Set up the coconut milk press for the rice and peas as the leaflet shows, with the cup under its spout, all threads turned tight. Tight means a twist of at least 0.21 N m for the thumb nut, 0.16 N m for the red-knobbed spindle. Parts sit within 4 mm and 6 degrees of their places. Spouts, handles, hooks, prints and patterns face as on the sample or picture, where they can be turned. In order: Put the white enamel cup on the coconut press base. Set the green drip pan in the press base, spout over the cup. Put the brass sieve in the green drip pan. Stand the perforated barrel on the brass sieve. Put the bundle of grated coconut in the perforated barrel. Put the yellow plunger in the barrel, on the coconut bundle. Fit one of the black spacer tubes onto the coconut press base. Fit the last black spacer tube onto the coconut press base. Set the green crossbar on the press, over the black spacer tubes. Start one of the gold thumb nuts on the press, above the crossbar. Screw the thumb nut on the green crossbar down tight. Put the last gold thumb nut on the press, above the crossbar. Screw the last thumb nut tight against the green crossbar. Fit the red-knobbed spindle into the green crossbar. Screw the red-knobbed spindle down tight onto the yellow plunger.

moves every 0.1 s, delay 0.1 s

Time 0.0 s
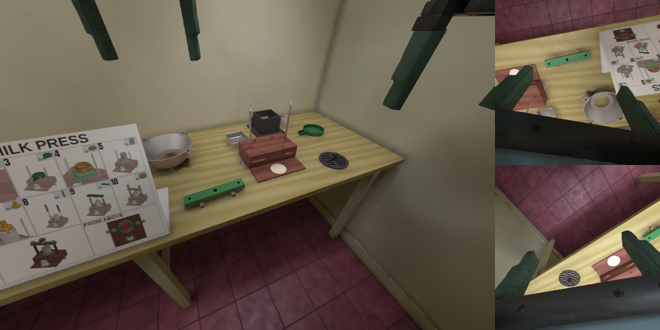C538 R557514298500600501400500502110e611495257 L464504317499600500400499503110e414485271 E501539

hold
E509499
E533496
E565492
E598488
E622485
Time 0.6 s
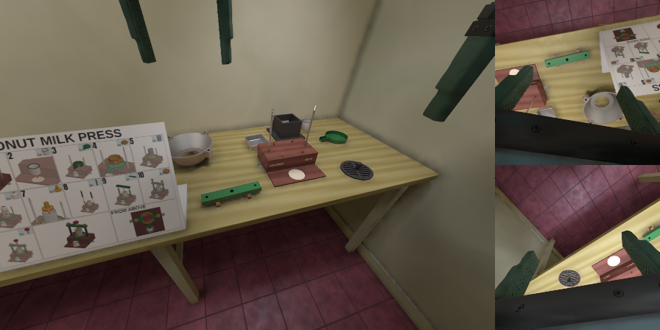C537 R568514287500600500402500519110e614495237 L480504321499600500402499520110e423485284 E511538

E633483
E629483
E610486
E579490
hold
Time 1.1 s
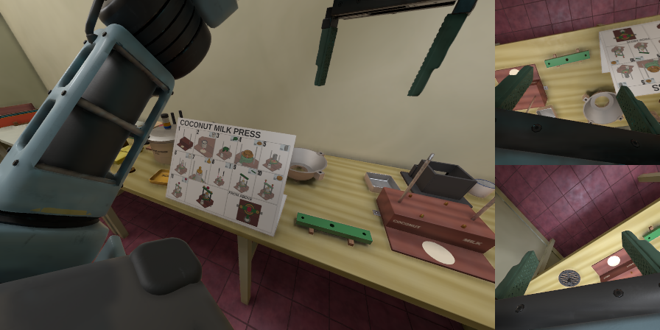C532 R590516229501600500435500576110e596497161 L543506310500600500435499576110e475487317 E549533

hold
hold
hold
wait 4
R500501500 L500501500
Re501497498 Le499497502
